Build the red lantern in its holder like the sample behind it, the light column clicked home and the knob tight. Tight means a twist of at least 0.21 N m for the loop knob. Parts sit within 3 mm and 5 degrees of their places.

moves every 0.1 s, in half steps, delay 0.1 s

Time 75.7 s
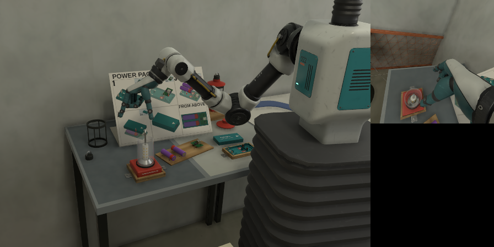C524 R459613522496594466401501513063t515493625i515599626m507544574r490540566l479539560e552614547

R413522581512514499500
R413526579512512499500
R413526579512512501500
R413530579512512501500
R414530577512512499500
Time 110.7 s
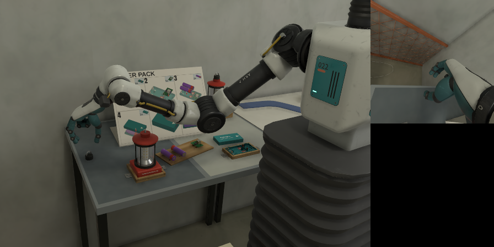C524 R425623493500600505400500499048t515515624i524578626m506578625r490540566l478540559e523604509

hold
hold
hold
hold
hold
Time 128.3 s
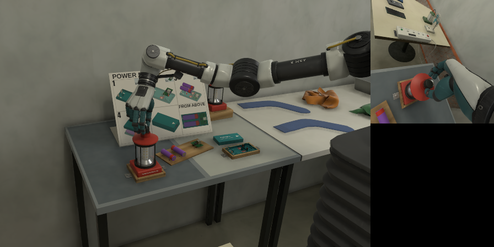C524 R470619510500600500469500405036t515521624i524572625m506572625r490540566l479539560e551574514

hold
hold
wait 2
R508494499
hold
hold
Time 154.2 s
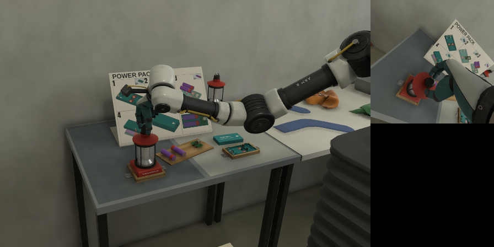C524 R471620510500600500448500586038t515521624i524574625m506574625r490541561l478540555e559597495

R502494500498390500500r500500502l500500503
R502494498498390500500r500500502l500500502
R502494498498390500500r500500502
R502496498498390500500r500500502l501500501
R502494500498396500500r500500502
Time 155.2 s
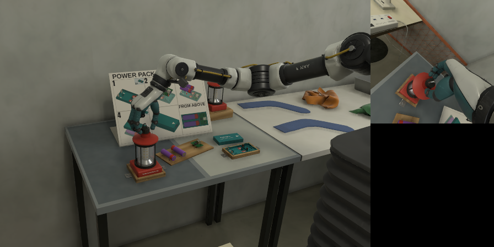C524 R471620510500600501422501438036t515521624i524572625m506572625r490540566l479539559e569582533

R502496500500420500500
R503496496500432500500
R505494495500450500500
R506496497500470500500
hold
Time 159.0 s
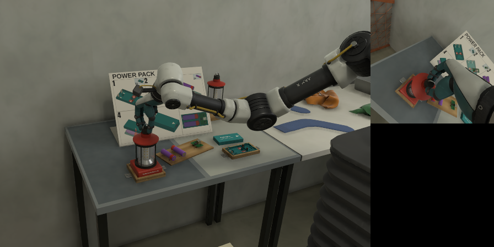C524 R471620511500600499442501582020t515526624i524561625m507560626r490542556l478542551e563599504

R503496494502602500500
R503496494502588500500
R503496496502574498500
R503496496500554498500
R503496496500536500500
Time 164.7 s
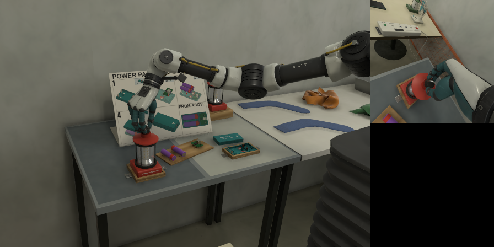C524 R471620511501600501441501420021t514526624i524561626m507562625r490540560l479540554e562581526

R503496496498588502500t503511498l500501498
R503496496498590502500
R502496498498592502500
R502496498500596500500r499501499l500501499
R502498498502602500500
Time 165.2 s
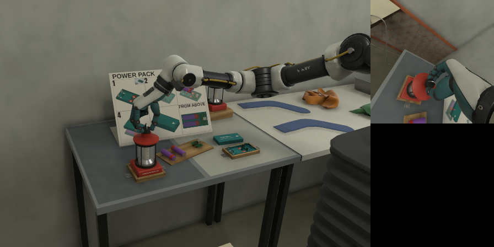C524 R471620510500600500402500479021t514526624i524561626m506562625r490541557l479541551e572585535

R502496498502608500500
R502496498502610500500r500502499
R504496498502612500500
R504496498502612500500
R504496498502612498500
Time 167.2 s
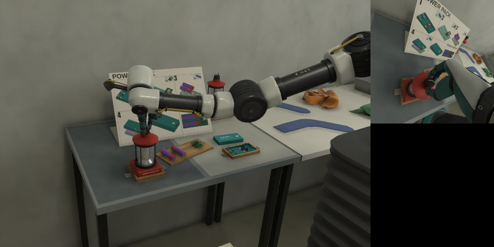C524 R471620510500600500511500599024t515525624i524564626m506564625r490543556l478541551e548583482

R504496500500410500500t500498500i499509499m500508500r500499503
R504494500500400500500i500507499m500504500r500498507l501498506
R504496502500392500500i500501500r500499504l500499503
R504494500500390500500r500500504
R502494500500390500500i500498500r500500502l500500502
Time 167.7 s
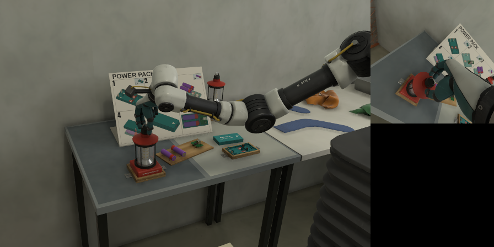C524 R471620510501600500440500580037t515521624i523574625m506572625r490541562l479539556e562599501

R502494500498390500500r500500502
R502496500498388500500i500499500r500500502
R502494500496388500500r500500502l500500502
R502494500496396500500r500499501
R500492500496408500500r500499501
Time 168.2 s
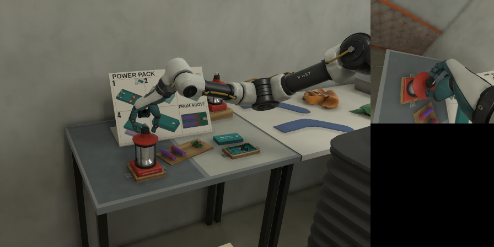C524 R471620510501600501400501500036t515522624i524572625m506572625r490541565l478539558e571590530

R500494500498416502500l501500501
R498494502498416500500
R500496504498416500500
R500496500498418500500
R502496500500420500500
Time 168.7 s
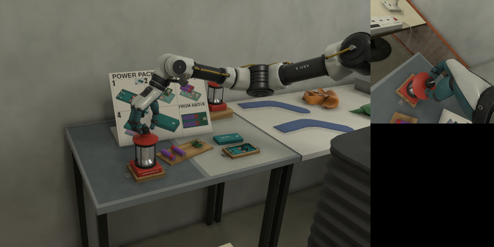C524 R471620511501600500426501433035t515522624i524572625m506572625r490540566l479539560e566582531

R503494496500430500500
R505494495500450500500
R505496495500470500500
hold
hold
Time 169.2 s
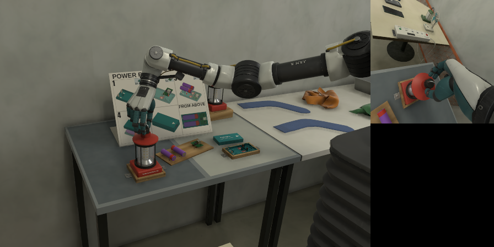C524 R471620510500600500467500406035t515522624i524572625m506572625r490540566l479539560e553575516

hold
R506496499
Rt500504500i500496500m500496500
hold
Rt500504500i500495500m500496500
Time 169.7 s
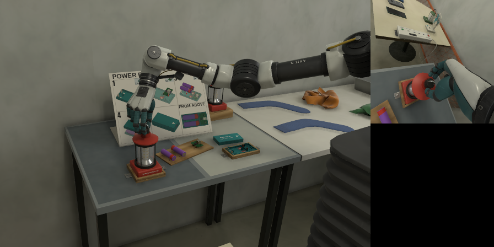C524 R471620510501600500469500405032t515523624i524570625m506570625r490540566l479539560e552575515

Rt500504500i500495500m500495500
Rt500499500i500495500
Ri500495500m501495500
Ri500495500m501495500
Ri500499500m500495500
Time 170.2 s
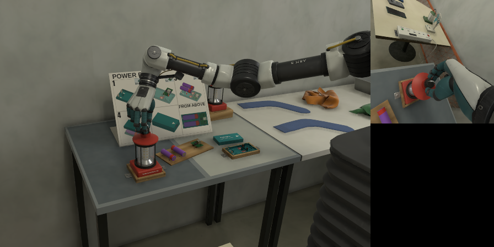C524 R471620510501600500469500405025t515524624i524563626m506564625r490540566l479539560e552575515

Rt501502500i500499500m500499500
Rt501506499i499498499m500499499r500500499l500500499
Rt501511498i499495498m500497498r500500497l500500497
Rt501512497i499494498m499495497
Rt500510498r500500497
R506494499500516502500t500510498i499494499m500494498r500500497l501501498
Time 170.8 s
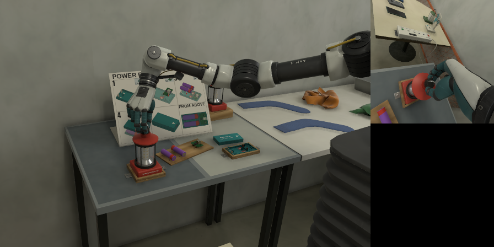C524 R471620510501600500469500405021t515526624i524562625m506562625r490540563l479539557e552575515

R506494499500534502500m500494498l501501498
R506494501500556502500r500500497l501501498
R506494501500572500500t502510498r500500497l500500498
R506496499500582500500
R504496498500588500500r500501497l500500498
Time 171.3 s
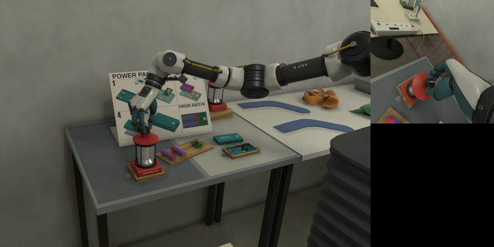C524 R471620511501600501435501424021t514526624i523561626m506562625r490540559l479540554e562581527

R503496496498588502500
R503496496498590502500
R502496498500590502500r499501499l500501499
R502496498500596500500
R502496498500604500500
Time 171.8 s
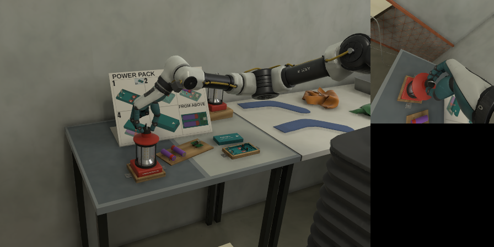C524 R471620510500600500401500487020t514526624i523561626m506562625r490541557l478541552e572585535

R502496498502610500500r500501499l500501499
R502496500502612500500
R502496498502612498500
R504496498502612498500
R503496496502610498500
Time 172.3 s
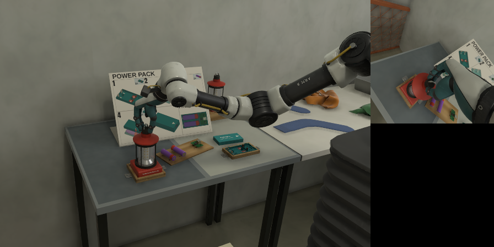C524 R471620511500600499428501570020t514526624i523561626m506562625r490542556l478542551e566599510

R506496497502610498500
R503496496502602498500
R503496496502592498500
R505494495502574500500
R505494495502554500500
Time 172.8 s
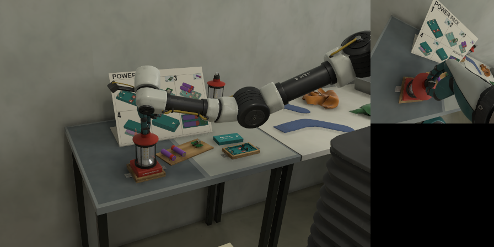C524 R471620511500600500503500600020t514526624i523561626m506562625r490542556l478542551e551588486

R505496495500536500500
R503496496500518498500
hold
hold
hold
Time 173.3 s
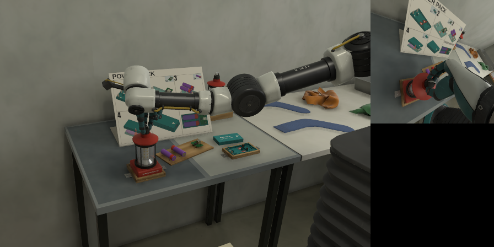C524 R471620511500600500525500597020t514526624i523561626m506562625r490542556l478542551e545577480

R505496495500496500500t501506499i500497499m500497499
R506496497500490500500t500501500i500499500m500499500
R506496497500476500500t500498500i500502500m500502500
R504496500500458500500t500496500i499504500m500504500
R504496500500438500500t500493500i500510500m500509500r500499502l500499501
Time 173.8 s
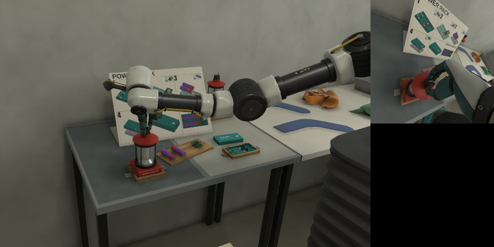C524 R471620510500600500515500599024t514525624i524563626m506564625r490542556l478542551e547580481

R504496500498422500500t500495500i500510499m500509500r500499504l501498503
R504496500500408500500t501499500l501498506
R502496502500394500500i500502500m500502500r500499507l500499503
R502496502500384500500i500499500m500499500r500499505l500500502
R504494500498378500500r500499505l500500502
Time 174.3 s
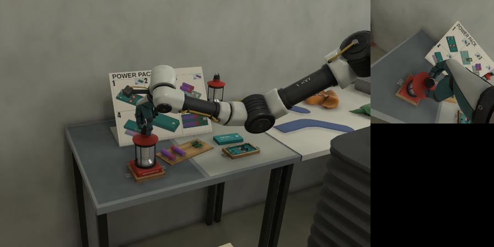C524 R471620510501600501444500583037t515521624i524574625m506573625r490541562l478540556e559597496

R504494498498378500500r500500502
R502494498498378500500r500500502
R502494498498384500500l500500502
R502494500496396502500
R502494500496420502500
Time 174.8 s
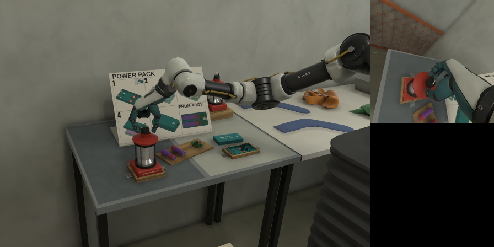C524 R471620510501600501400501499036t515522624i524572625m506572625r490540566l478540558e571592528

R500494502498446502500l501499501
R500494500498470500500
hold
hold
hold
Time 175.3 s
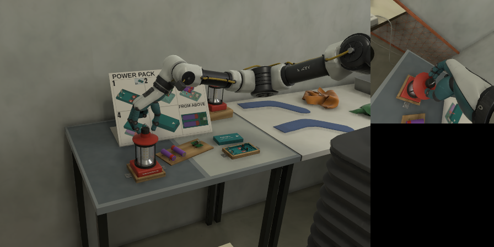C524 R471620510500600500406500465036t515521624i524572625m506572625r490540566l479539560e572583535

hold
hold
R500496500
R500498500
R500498500
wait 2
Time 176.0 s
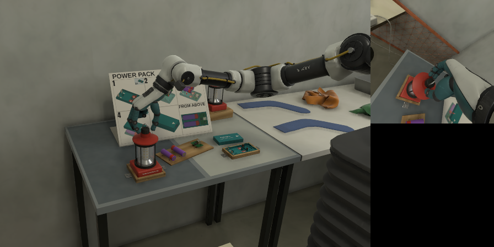C524 R471620511500600500406500465036t515521624i524572625m506572625r490540566l479539560e571584535

hold
Rt500505500i500496500m500495500
R502496500
Ri500496500m500495500
R500496500500502500500t500504500i500495500m500495500
R502496498500518500500t500504500m500495500
R502496498500538500500t500499500i500495500m500495500
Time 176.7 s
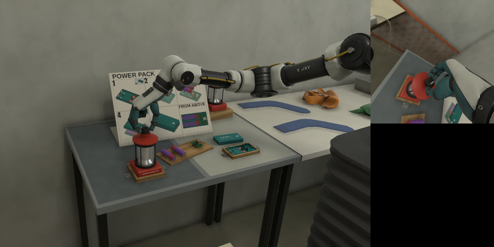C524 R471620511500600500406500466026t515526624i524567625m506566625r490540566l479539560e571584535

R504498498500564500500i500495500m500495500
R502498498500584500500t500502500i500499500m500499500
R502498498500600500500t501508499m500498499r500500499l500500499
R502496498502606500500t502513497i499499499m500497498r500500497l500500498
R502496496502606500500t503514496i499496498m500495497l501500497
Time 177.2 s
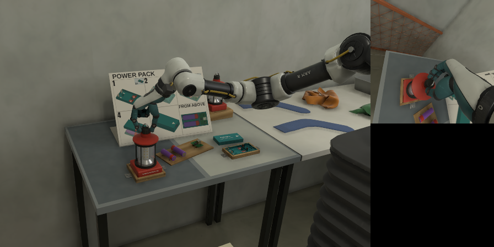C524 R470620511500600499402500519023t514525625i524564625m506563626r490540566l479539559e571593526

R502496496502594500500t502512497i499494498r500500497
R502496496502572500500t502512497i499493498m500493497r500500497l501501497
R504496498502548500500r500500497
R504496500502524500500r500500497l500500498
R504496500r500500497l500500498
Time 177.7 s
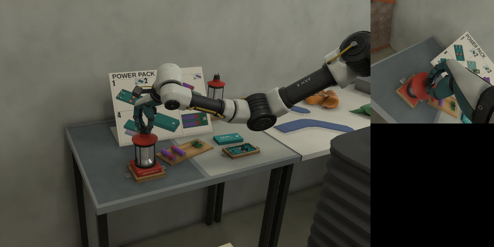C524 R470620511500600500436500577020t514528624i524564625m507563625r490540561l479540555e562599503

hold
Rm499493498r500501497l500501498
hold
Rt501506499i500497499m500496499r500500499
R502496498500496500500t500501500i501500500m501500500r500499501l500499501
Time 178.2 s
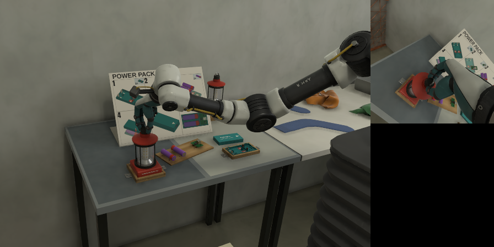C524 R470620511500600500439500579020t514528624i524564625m506563626r490541558l479540552e562599501

R502496498500486500500t500498500i500502500m501502500
R502496500500472500500t500496500i500504500m500505500r500500501
R504496500500450500500t500494500i499507500m500508499r500500502l500500502
R504496500500428500500t501494500m499508499l500500503
R504496502500410500500t501497500m500505500r499501504l500500503
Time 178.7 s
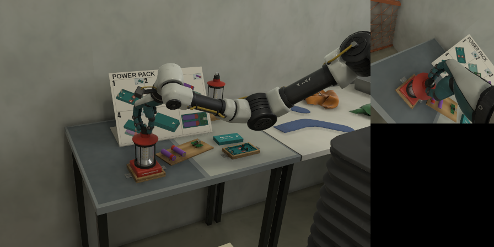C524 R470620510500600500426500568029t514524624i524568625m507568626r491540559l478539554e564599506

R504496502498400500500t501500500m500501500r500500504l501500504
R504496500498396500500r500501503
R504494498498396500500r500500502l500500502
R502494498498402500500r500500502l500500502
R502494500498408500500
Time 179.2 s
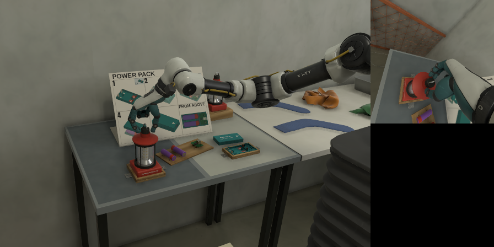C524 R471620511501600501400501494035t515522624i523572625m507572625r490540564l479539558e571589531

R500494500498414500500
R500494500498418502500r500500501
R502496498498422502500
R503496496498440500500
R503496496500460500500
